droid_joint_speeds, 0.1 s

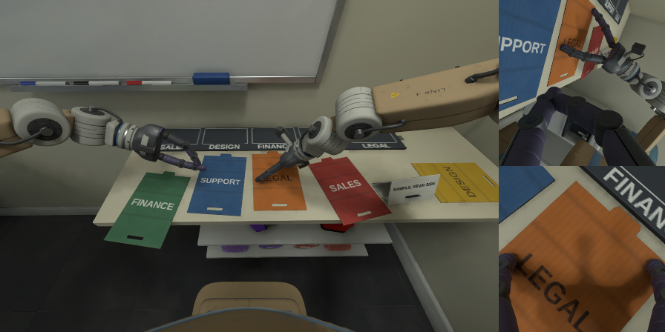R joints 109 18 -126 98 -33 -8 -144, 498 -85 774, 37 34 -86, 68 -73 0, 126, tips 0 -76 146, 0 76 146. L joints 88 53 -95 97 -27 38 -98, 434 127 890, 1 -91 -41, 35 -38 86, 0, tips 0 -22 139, 0 -30 157. Torso joints 373. Base. Head 0 50. Camera 113 1 1237, 64 0 -77, 0 -100 0

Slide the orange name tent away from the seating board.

[0.03, 0.11, 0.01, 0.54, -0.06, -0.38, 0.21, 0.00, 0.000, 0.000, 0.000, 0.000, 0.000, 0.000, 0.00, 0.00, 0.00, 0.00, 0.00, 0.00, 0.00, 1.00, 0.000, 0.000, 0.000, 0.000, 0.019, -0.009, -0.001, 0.000, 0.000, 0.00, 0.00, 0.00]
